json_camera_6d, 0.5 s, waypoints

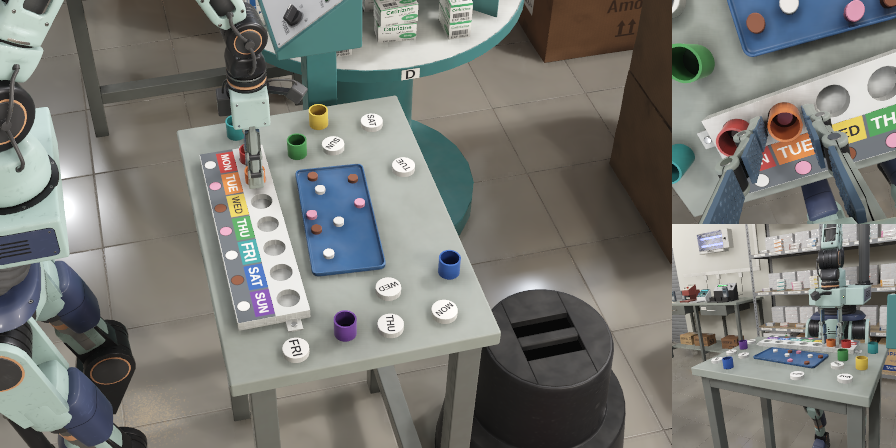R -140 -97 1915, 1 72 70, 15 69 -71, 42. Camera 1329, -1 -71 -71
{"arm": {"position": [-0.140, -0.097, 1.915], "rotation": [0.988, -0.115, 0.100, 0.152, 0.689, -0.709], "gripper": 0.042}}

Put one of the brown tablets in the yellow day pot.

{"arm": {"position": [-0.109, -0.118, 1.896], "rotation": [0.988, -0.116, 0.100, 0.153, 0.690, -0.708], "gripper": 0.030}}
